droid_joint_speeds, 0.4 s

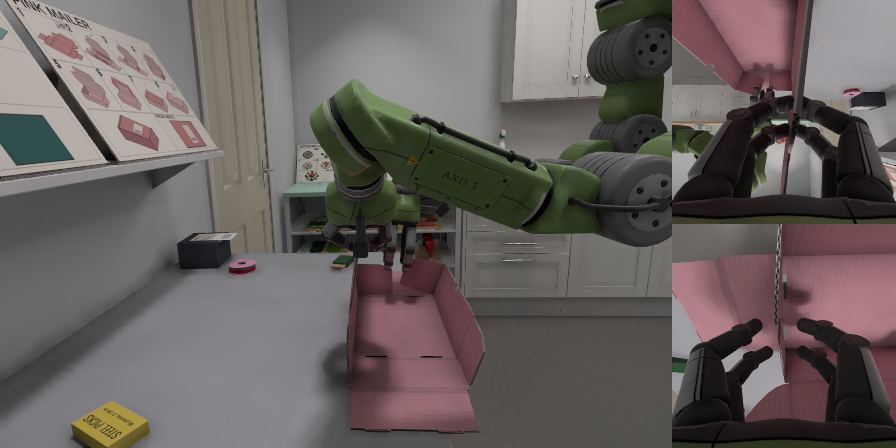R joints -9 -4 55 64 50 -136 -30, 543 -130 939, 13 1 -99, -1 100 0, 37, tips 18 -31 146, 18 22 145, -18 23 145, -18 -22 145. L joints 9 26 32 55 113 -146 -111, 603 91 1055, -1 -77 -64, 100 -2 2, 0, tips 18 18 143, 18 4 141, -18 2 142, -18 15 144. Torso joints 754. Base. Camera 587 725 1215, 9 -97 -22, -100 -8 -4

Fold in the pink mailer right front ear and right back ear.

[-0.01, 0.02, -0.19, 0.03, -0.18, 0.26, -0.17, 0.67, 0.000, -0.001, 0.002, 0.000, 0.022, 0.006, 0.000, 0.019, 0.006, 0.000, -0.020, 0.005, 0.00, 0.00, 0.00, 0.00, 0.00, 0.00, 0.00, 1.00, 0.000, 0.000, 0.000, 0.000, 0.000, 0.000, 0.000, 0.000, 0.000, 0.000, 0.000, 0.000, 0.000, 0.000, 0.000, 0.000]
